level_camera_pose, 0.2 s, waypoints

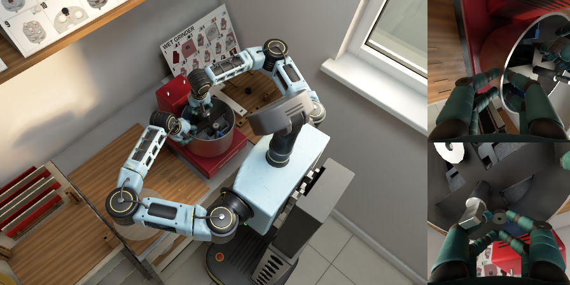R -50 1089 830, -3 97 23, -96 3 -28, 17, tips 19 -15 131, 19 19 131, -19 7 128, -19 -7 128. L -88 1099 706, 32 88 34, 62 -47 63, 0, tips 19 8 131, 19 -6 130, -19 -7 130, -19 7 130. Base. Camera 1311, 1 85 52, 100 -1 0
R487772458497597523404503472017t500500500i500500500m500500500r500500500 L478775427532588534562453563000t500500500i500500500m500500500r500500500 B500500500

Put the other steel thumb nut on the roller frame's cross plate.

R488772458502597524400503496003t500502500i500496499m500500499r500500499 L478774427533588534561453563000t500480489i499526484m499526484r499470478
